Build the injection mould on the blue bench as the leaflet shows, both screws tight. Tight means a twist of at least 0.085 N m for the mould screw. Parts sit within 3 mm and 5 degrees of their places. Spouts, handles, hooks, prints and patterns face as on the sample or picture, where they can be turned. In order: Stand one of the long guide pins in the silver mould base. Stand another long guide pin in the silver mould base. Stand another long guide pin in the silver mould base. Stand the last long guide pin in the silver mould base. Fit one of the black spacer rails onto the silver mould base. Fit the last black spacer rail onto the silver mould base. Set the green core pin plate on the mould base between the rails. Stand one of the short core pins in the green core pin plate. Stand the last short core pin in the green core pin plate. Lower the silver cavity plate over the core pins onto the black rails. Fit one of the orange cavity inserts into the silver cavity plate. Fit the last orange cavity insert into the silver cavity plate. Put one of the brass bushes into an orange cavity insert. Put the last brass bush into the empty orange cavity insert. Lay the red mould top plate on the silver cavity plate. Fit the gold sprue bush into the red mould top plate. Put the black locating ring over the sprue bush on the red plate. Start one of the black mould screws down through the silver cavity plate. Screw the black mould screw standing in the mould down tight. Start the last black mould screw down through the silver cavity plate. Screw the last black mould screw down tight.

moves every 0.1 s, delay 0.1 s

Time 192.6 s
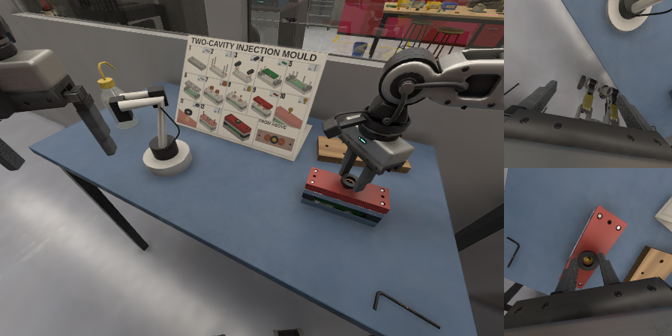C545 R553583319500600500469500595037e613518280 L432551303500600500597500526110e378513259

R500507500
R500508500
R500506500
R500504500
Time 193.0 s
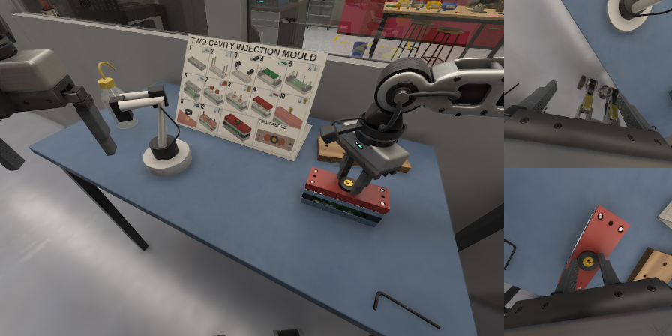C545 R553586320500600501469500595037e612519281 L432551303500600500597500526110e378513259

hold
hold
R500503500500500500510
hold
hold
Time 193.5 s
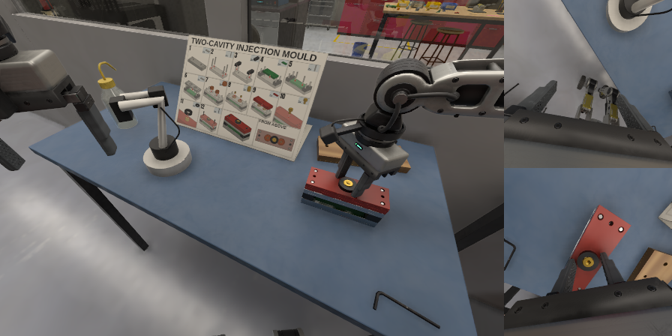C545 R553587320500600500469500595047e612519281 L432551303500600500597500525110e378513259

hold
R500498500
R500492500
R501482503500499500500
R502473507500497500500
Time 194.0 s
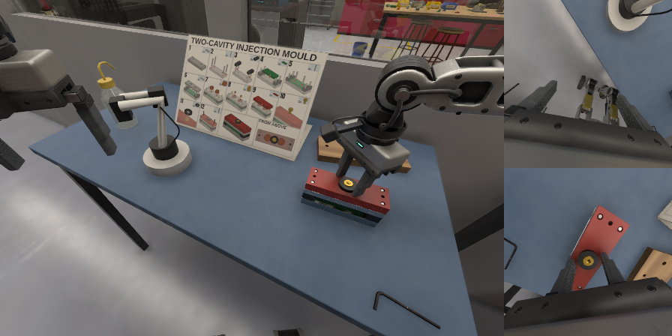C545 R553584319500600500469500595047e612519281 L432551303500600500597500526110e378513259

R506473517500493500495e497489500
R511482530500487500500e493491505
R514491540500484500491
R515497544500483500500
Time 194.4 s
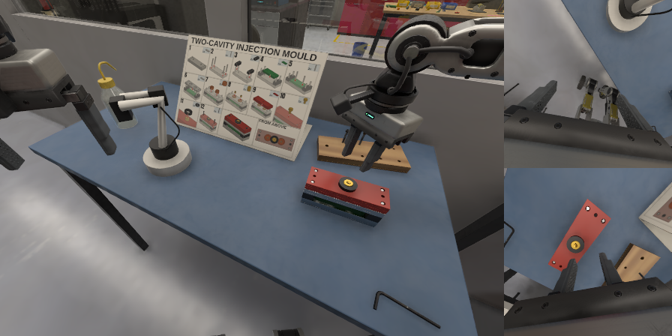C545 R556575329500600500456500590033e611515281 L432550303500600500597500526110e378513259

R515500544500482500495
R516501543500481500500
R516501543500482500500
R515500544501482500500
